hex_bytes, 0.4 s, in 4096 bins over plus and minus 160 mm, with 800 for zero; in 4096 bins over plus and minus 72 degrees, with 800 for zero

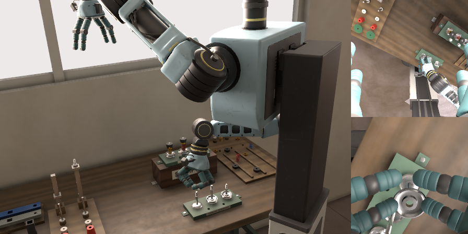R 24 678 986, -20 94 -27, -80 0 60, 9, tips 19 -14 107, 19 11 106, -19 20 110, -19 -20 110. L -274 171 1112, 0 100 0, 60 0 80, 112, tips 19 66 131, 19 -66 131, -19 -66 131, -19 66 131. Base. Camera 777, -2 37 93, 100 5 0

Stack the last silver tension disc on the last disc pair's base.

7DA806871803797801ED4800800800800800800800800800800800800800800800800800800000800800800800800800800800800800800800800800800
